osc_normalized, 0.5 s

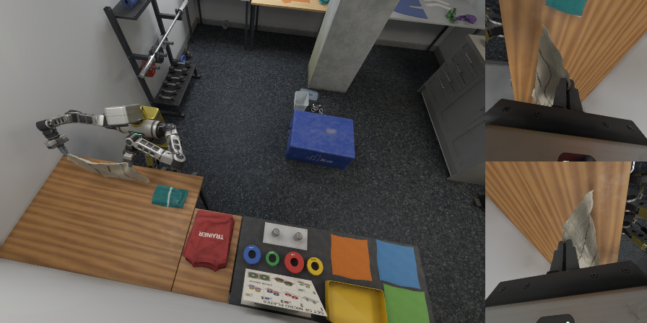R 346 -393 1141, 40 27 -88, -92 12 -38, 3. L 346 55 1141, 41 -26 -87, 91 12 39, 3. Base. Camera 859 855 2361, -48 -6 -87, -17 98 2

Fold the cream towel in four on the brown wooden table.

[0.117, -0.007, -0.216, -0.097, 0.087, 0.027, 1.00, 0.117, 0.014, -0.215, 0.102, 0.095, -0.026, 0.99, 0.000, 0.000, 0.000]
